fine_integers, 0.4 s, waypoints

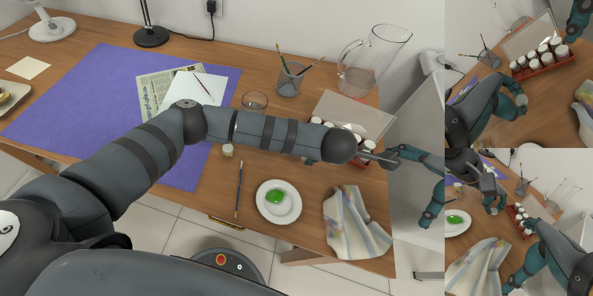R 390 -291 863, -11 24 -97, 91 42 0, 96, tips 15 -30 112, 21 123 113, 3 123 114, -13 123 111, -29 119 91. L 453 -116 804, 0 0 -100, -100 0 0, 25, tips 15 -27 124, 24 -67 125, 6 -68 125, -10 -43 56, -22 -41 51. Camera 119 19 1282, 50 17 -85, 32 -95 0
39021,-29118,86331,-15662,-24550,-2074,9600,1486,-3008,11234,2105,12289,11307,348,12279,11382,-1275,12341,11080,-2884,11864,9080,45263,-11561,80411,22170,-22232,-25,2540,1497,-2700,12441,2410,-6712,12540,640,-6768,12484,-967,-4308,5567,-2189,-4140,5119

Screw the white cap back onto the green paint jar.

39027,-29116,86360,-15662,-24553,-2077,9600,1501,-3008,11233,2097,12314,11290,353,12338,11389,-1267,12319,11047,-2875,11881,9043,45237,-10349,81096,22457,-21940,-56,1039,1658,-3780,12152,2326,-6285,12437,628,-6367,12366,-976,-4334,5547,-2154,-4135,5143
